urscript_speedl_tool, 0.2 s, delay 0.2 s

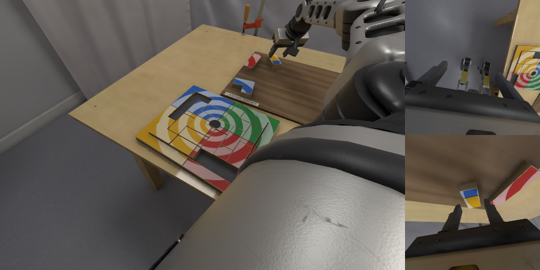R 318 368 728, -3 87 49, -100 0 -7, 51. L -327 122 87, 0 100 0, 70 0 72, 110. Base. Head -46 52. Camera 1190, 0 78 62, 100 0 0

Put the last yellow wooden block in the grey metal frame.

speedl(in_tool([0.027, 0.003, 0.040, -0.02, 0.04, -0.03]), a=5) # right
rq_move(136) # right
speedl(in_tool([0.000, 0.000, 0.000, 0.00, 0.00, 0.00]), a=5) # left
rq_move(0) # left
set_base([0.000, 0.000, 0.00])
set_head([0.00, 0.00])
